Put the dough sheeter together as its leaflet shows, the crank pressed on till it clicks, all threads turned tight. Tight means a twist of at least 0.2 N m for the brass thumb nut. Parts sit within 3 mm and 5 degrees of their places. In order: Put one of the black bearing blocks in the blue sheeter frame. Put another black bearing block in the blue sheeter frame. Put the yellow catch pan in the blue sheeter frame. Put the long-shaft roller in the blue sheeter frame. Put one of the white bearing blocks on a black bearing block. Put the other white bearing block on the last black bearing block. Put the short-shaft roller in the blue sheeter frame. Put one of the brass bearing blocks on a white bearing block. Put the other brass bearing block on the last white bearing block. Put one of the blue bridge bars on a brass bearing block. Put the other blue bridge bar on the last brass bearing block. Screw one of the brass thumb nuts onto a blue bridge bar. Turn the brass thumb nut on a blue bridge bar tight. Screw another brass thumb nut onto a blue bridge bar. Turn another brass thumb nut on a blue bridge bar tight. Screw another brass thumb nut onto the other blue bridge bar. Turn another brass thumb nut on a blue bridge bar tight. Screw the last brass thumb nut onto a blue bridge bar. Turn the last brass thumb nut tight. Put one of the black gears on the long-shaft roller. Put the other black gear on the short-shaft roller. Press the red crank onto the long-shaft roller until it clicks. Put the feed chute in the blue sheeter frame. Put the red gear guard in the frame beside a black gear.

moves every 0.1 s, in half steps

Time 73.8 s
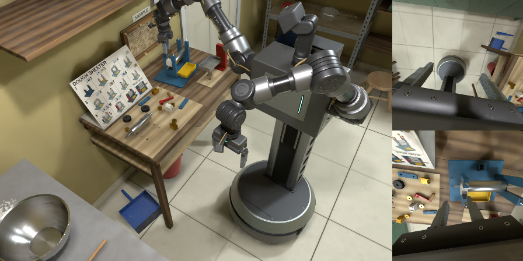C547 R444746636500600500525500597041e499646608 L518721420500600500425500566110e586637431

R508546386500516500500
R508548381500516500500
R507548380498514501500
R508548377498514501500
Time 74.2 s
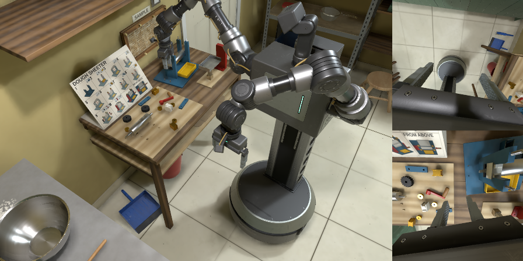C547 R446756612500600500536500593041e498647607 L518721420500600500425500566110e586637431

R509546379500516500500
R508546381499516498500
R507548380497514499500
R507548380498514501500
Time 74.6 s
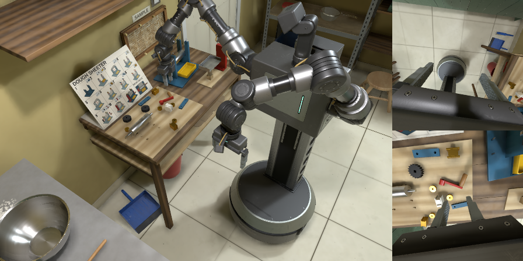C547 R447766586500600500546500589041e489652605 L518721419500600500425500566110e586637431

R507546384500516500500
R508542393500514500500e436542467
R507534413498512501500e448536466
R503524441498508501500e466528479
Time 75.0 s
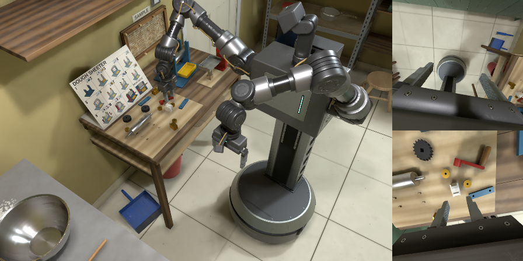C547 R449775565500600501555500584041e476660598 L518721419500600500425500566110e586637431

R502512470
hold
R502500499
hold
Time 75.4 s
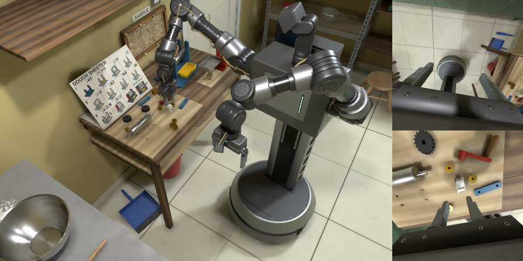C547 R449777561500600500556500583041e474663597 L518721420500600500425500566110e586637431

hold
hold
hold
R498500501
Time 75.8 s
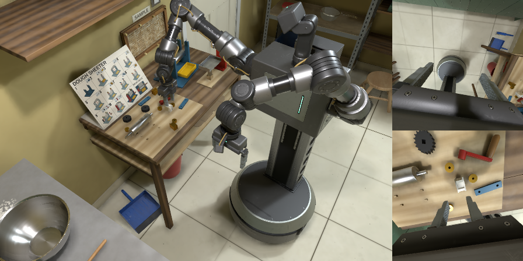C547 R449777561500600500556500583041e474663597 L518721419500600500425500566110e586637431

hold
hold
hold
R492498514500498500500
